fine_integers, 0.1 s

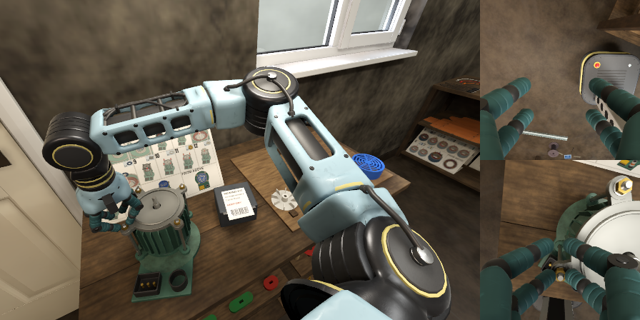R 500 -112 191, 17 -3 -98, -15 -99 0, 8, tips 18 -14 131, 19 11 131, -19 13 131, -19 -12 130. L 303 401 241, 0 0 -100, 0 -100 0, 56, tips 19 36 131, 19 -36 131, -19 -37 131, -19 36 131. Base. Head -49 37. Camera 108 -64 575, 52 -60 -61, -76 -65 0
49974,-11177,19068,31044,-2299,2712,829,1850,-1353,13080,1857,1096,13058,-1857,1299,13056,-1857,-1244,13010,30276,40075,24088,31379,40,51,5626,1875,3604,13096,1857,-3642,13087,-1857,-3655,13085,-1857,3628,13096,0,0,0,-8615,6543

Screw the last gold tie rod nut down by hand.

50001,-11174,18837,31039,-2231,2736,2120,1849,-1860,13067,1857,1924,13055,-1857,1730,13055,-1857,-1838,13116,30318,40072,24091,31384,40,54,5618,1879,3619,13098,1857,-3658,13087,-1857,-3674,13085,-1857,3606,13095,-19,-11,-6,-8597,6542
